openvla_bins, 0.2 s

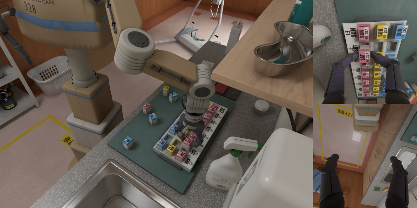R -495 -163 682, -1 71 70, 94 26 -24, 126, tips 0 -74 146, 0 74 147. L 122 147 774, -1 71 70, -82 -40 40, 21, tips 0 19 145, 0 -19 146. Base. Camera 1640, 1 -71 -70

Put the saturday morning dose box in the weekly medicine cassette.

128 128 128 128 128 128 255 128 128 128 128 128 128 128 132 132 128 128 128 13 128 128 128 128 128 128 128 128 128
